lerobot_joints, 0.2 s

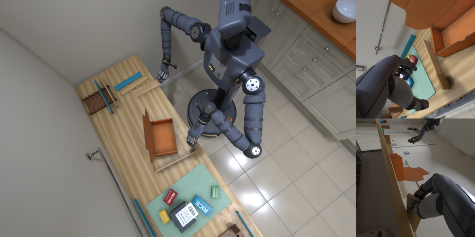R joints 33 79 -103 101 52 67 -46, 371 -307 821, 88 29 -37, 1 78 63, 2, tips 16 39 124, 17 57 126, 4 54 125, -12 51 121, -27 52 109. L joints 58 52 -59 139 30 -113 52, 446 247 996, 8 42 -90, -100 4 -7, 75, tips 15 -2 125, 21 -91 125, 4 -92 125, -13 -92 122, -27 -92 108. Torso joints 689. Base. Camera 610 376 1995, -14 -28 -95, -82 58 -5
{"right_j1.pos": 32.8, "right_j2.pos": 79.3, "right_j3.pos": -103.4, "right_j4.pos": 100.7, "right_j5.pos": 51.9, "right_j6.pos": 66.8, "right_j7.pos": -46.1, "right_grip.pos": 2, "right_thumb_x.pos": 15.5, "right_thumb_y.pos": 38.8, "right_thumb_z.pos": 123.9, "right_index_x.pos": 16.6, "right_index_y.pos": 56.5, "right_index_z.pos": 125.7, "right_middle_x.pos": 4.2, "right_middle_y.pos": 54.3, "right_middle_z.pos": 124.9, "right_ring_x.pos": -12.4, "right_ring_y.pos": 50.5, "right_ring_z.pos": 120.8, "right_little_x.pos": -27.4, "right_little_y.pos": 51.7, "right_little_z.pos": 109.5, "left_j1.pos": 57.9, "left_j2.pos": 51.7, "left_j3.pos": -59.3, "left_j4.pos": 139.5, "left_j5.pos": 30.2, "left_j6.pos": -113.3, "left_j7.pos": 52.5, "left_grip.pos": 78, "left_thumb_x.pos": 15.1, "left_thumb_y.pos": -1.7, "left_thumb_z.pos": 124.7, "left_index_x.pos": 21.3, "left_index_y.pos": -91.3, "left_index_z.pos": 125.3, "left_middle_x.pos": 4.1, "left_middle_y.pos": -92.0, "left_middle_z.pos": 125.5, "left_ring_x.pos": -12.6, "left_ring_y.pos": -92.3, "left_ring_z.pos": 121.8, "left_little_x.pos": -27.3, "left_little_y.pos": -92.5, "left_little_z.pos": 108.0, "t1.pos": 689.0, "forward.pos": 0.0, "left.pos": 0.0, "turn_left.pos": 0.0}

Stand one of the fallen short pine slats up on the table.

{"right_j1.pos": 33.9, "right_j2.pos": 83.0, "right_j3.pos": -102.4, "right_j4.pos": 105.7, "right_j5.pos": 51.8, "right_j6.pos": 57.8, "right_j7.pos": -51.5, "right_grip.pos": 0, "right_thumb_x.pos": 16.1, "right_thumb_y.pos": 67.2, "right_thumb_z.pos": 110.2, "right_index_x.pos": 19.7, "right_index_y.pos": 36.4, "right_index_z.pos": 116.9, "right_middle_x.pos": 4.5, "right_middle_y.pos": 48.5, "right_middle_z.pos": 122.4, "right_ring_x.pos": -12.2, "right_ring_y.pos": 48.0, "right_ring_z.pos": 120.1, "right_little_x.pos": -27.3, "right_little_y.pos": 51.5, "right_little_z.pos": 108.7, "left_j1.pos": 57.9, "left_j2.pos": 51.8, "left_j3.pos": -59.3, "left_j4.pos": 139.5, "left_j5.pos": 30.2, "left_j6.pos": -113.3, "left_j7.pos": 52.5, "left_grip.pos": 79, "left_thumb_x.pos": 15.2, "left_thumb_y.pos": -1.5, "left_thumb_z.pos": 124.6, "left_index_x.pos": 21.3, "left_index_y.pos": -91.5, "left_index_z.pos": 125.3, "left_middle_x.pos": 3.9, "left_middle_y.pos": -92.4, "left_middle_z.pos": 125.5, "left_ring_x.pos": -12.6, "left_ring_y.pos": -91.9, "left_ring_z.pos": 121.8, "left_little_x.pos": -27.4, "left_little_y.pos": -93.9, "left_little_z.pos": 107.1, "t1.pos": 689.0, "forward.pos": 0.0, "left.pos": 0.0, "turn_left.pos": 0.0}
